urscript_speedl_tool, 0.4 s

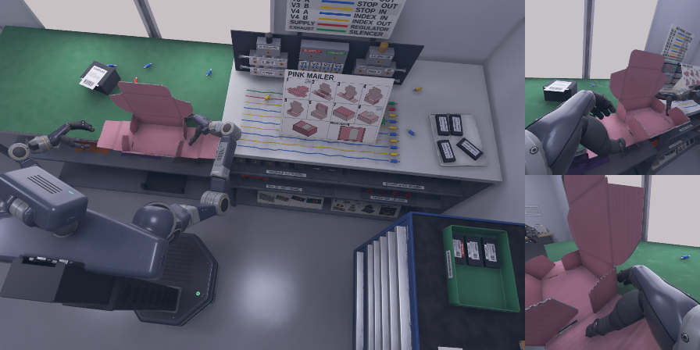R -345 1271 739, -73 67 -15, -41 -25 88, 96, tips 29 -12 123, 20 98 126, 4 107 125, -12 107 121, -28 105 102. L -714 1159 647, 79 61 2, -19 27 -94, 53, tips 15 -13 124, 21 -81 125, 4 -81 125, -13 -81 122, -27 -84 109. Base. Camera 2140, -1 92 38, 100 1 0

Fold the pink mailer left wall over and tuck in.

speedl(in_tool([0.000, 0.000, 0.000, 0.00, 0.00, 0.00]), a=5) # right
rq_move(33) # right
set_thumb([-0.006, -0.003, 0.000]) # right
set_index([0.000, 0.003, 0.000]) # right
set_middle([0.000, 0.000, 0.000]) # right
set_ring([0.000, 0.000, 0.000]) # right
set_little([0.000, 0.000, 0.000]) # right
speedl(in_tool([-0.012, 0.053, -0.027, 0.40, 0.33, -0.47]), a=5) # left
rq_move(90) # left
set_thumb([-0.001, 0.012, 0.000]) # left
set_index([0.000, -0.007, 0.000]) # left
set_middle([0.000, -0.007, 0.000]) # left
set_ring([0.000, -0.007, 0.000]) # left
set_little([0.000, -0.009, 0.000]) # left
set_base([0.000, 0.000, 0.000])
